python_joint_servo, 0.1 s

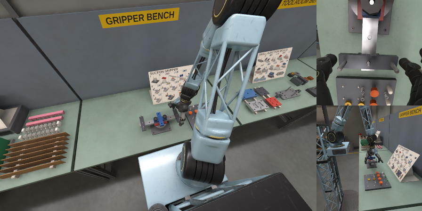R joints 28 29 8 140 18 14 -37, 445 -103 117, 1 15 -99, 100 -3 1, 133, tips 0 -81 176, 30 107 170, 0 76 178, -30 112 167. Torso joints 630. Base. Head -17 54. Camera 10 182 922, 56 -17 -81, -29 -96 0
arm.servo_j([0.484, 0.510, 0.136, 2.449, 0.320, 0.238, -0.649])
arm.gripper.move(0.133)
arm.move_thumb(0.000, -0.081, 0.176)
arm.move_index(0.030, 0.107, 0.170)
arm.move_middle(0.000, 0.076, 0.178)
arm.move_ring(-0.030, 0.112, 0.167)
torso.move(0.630)
base.move(0.000, 0.000, 0.000)
head.move(-0.296, 0.941)

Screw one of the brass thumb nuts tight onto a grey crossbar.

arm.gripper.move(0.135)
arm.move_thumb(0.000, -0.081, 0.175)
arm.move_index(0.030, 0.121, 0.160)
arm.move_middle(0.000, 0.077, 0.178)
arm.move_ring(-0.030, 0.123, 0.158)
